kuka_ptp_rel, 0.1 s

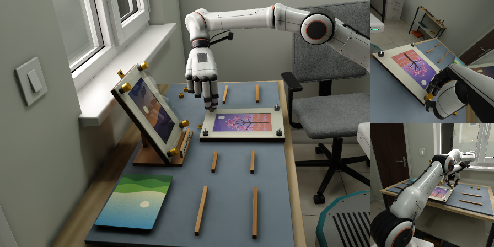R joints 19 52 41 -9 124 -155, 712 -111 70, 2 -2 -100, -7 100 -2, 23, tips 21 44 176, 34 87 179, 9 89 178, -14 57 93, -30 56 85. Torso joints 327. Base. Camera 647 1109 632, 12 -88 -47, -99 -8 -10

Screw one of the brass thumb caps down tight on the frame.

PTP_REL {A1 0.06, A2 -0.36, A3 0.62, A4 0.39, A5 -0.53, A6 -0.13}
GRIP(14.4)
SET_thumb({thumb_x 0.0, thumb_y 1.3, thumb_z -0.8})
SET_index({index_x 0.1, index_y -2.9, index_z -0.9})
SET_middle({middle_x 0.0, middle_y -2.0, middle_z 0.1})
